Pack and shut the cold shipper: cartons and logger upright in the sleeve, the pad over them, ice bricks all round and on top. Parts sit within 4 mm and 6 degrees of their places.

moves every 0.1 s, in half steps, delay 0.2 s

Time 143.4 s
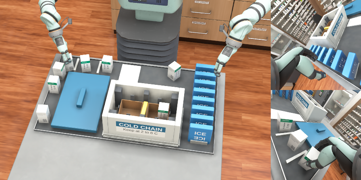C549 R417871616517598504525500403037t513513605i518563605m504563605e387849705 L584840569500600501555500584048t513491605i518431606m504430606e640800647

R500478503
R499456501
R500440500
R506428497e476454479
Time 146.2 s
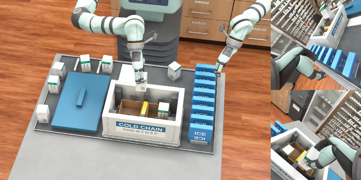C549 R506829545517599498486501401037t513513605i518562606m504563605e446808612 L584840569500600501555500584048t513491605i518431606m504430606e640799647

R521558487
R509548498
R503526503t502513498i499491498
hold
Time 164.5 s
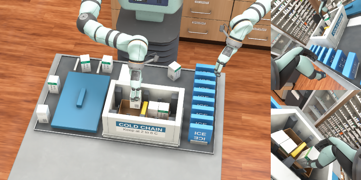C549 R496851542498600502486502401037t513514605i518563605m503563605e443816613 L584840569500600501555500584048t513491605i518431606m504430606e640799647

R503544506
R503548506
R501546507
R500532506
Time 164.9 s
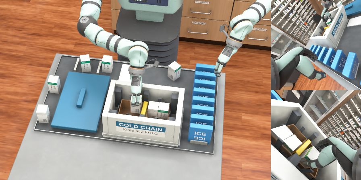C549 R497860543498600502486502401037t513514605i518563605m503563605e444821614 L584840569500600501555500584048t513491605i518431606m504430606e640799647

R498516504
R498506504
hold
hold
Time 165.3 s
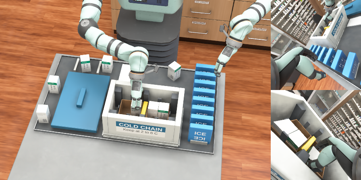C549 R497865543498600502486502401037t513514605i518563605m503563605e444824614 L584840569500600501555500584048t513491605i518431606m504430606e640799647

R499498501
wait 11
Rt501511498i500494499m500496499
Rt500504500i500498500m500499500
Rt500499500i500501500m500501500
Rt500499500
Rt500499500i500502500m500502500
Rt500498500i500502500m500503500
Rt500496500i500504500m500504500
hold
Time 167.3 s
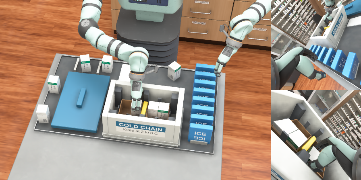C549 R497866543498600502486502401041t513511605i518565605m503565605e444824614 L584840569500600501555500584048t513491605i518431606m504430606e640799647

Rt500498500m500502500
hold
Rt500501500
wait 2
R498476504t500498500i500503500m500503500
R497452503
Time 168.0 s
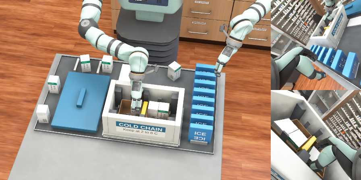C549 R497866543498600502486502401048t513509605i518569605m503569605e444824614 L584840569500600501555500584048t513491605i518431606m504430606e640799647

R494434503
R486422502
R464416502
R442422501
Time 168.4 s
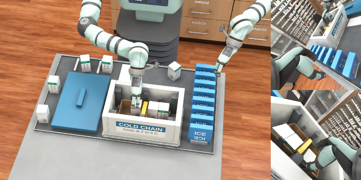C549 R497855543498600502486502401052t513507605i518571605m503572605e443818613 L584840569500600501555500584048t513491605i518431606m504430606e640799647

R418448501500498500500
R399476502500496500500
R392498500
R392510500500498500500e430512530
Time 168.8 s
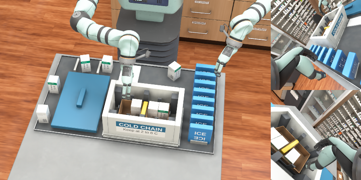C549 R483842543498600502487501401052t513507605i518571605m503572605e430814616 L584840569500600501555500584048t513491605i518431606m504430606e640799647

R395516500499498499500e435510532
R394516502499498499500
R394516502500498500500
R395516500500498500500
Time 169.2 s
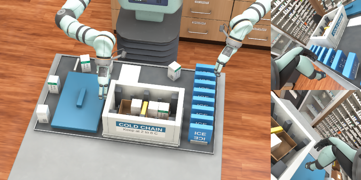C549 R462844542499600501488501401052t513507605i518571605m503572605e418816621 L584840569500600501555500584048t513491605i518431606m504430606e640799647

R395516500499498499500
R394516502499498499500
R392516500500498500500
R395516500500498500500
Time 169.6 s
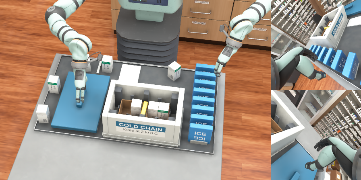C549 R436849541499600501491501400052t513507605i518571605m503572605e404820631 L584840569500600501555500584048t513491605i518431606m504430606e641799647

R395516500500498500500
R395516500497498500500
R404524501497498500500
R418530501499498501500
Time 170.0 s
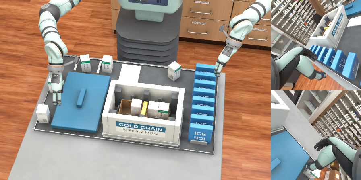C549 R413853541500600501492501400052t513507605i518571605m503572605e399821636 L584840569500600501555500584048t513491605i518431606m504430606e641799647

R448536502
R477534502
R494520503500500500500
hold
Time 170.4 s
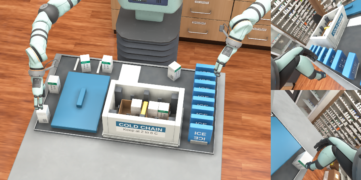C549 R398860540500600500494500400052t513507605i518571605m503572605e399824637 L584840569500600501555500584048t513491605i518431606m504430606e641799647

hold
hold
hold
hold
hold
